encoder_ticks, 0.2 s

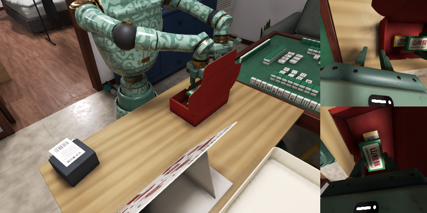R joints 98 7 -105 73 121 -90 3, 531 -7 886, 0 1 -100, 100 -3 0, 55. L joints 63 37 -53 106 99 -117 80, 520 166 912, 20 -15 -97, -24 -97 10, 36. Torso joints 297. Base. Camera 995 -633 1442, -58 49 -65, 68 73 -5
3166,2126,854,2876,3419,1029,2087,55,2761,2466,1440,3253,3174,721,2964,36,297,0,0,2048

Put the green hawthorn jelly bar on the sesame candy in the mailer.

3162,2112,858,2860,3417,1029,2085,52,2761,2465,1440,3253,3174,721,2964,36,297,0,0,2048
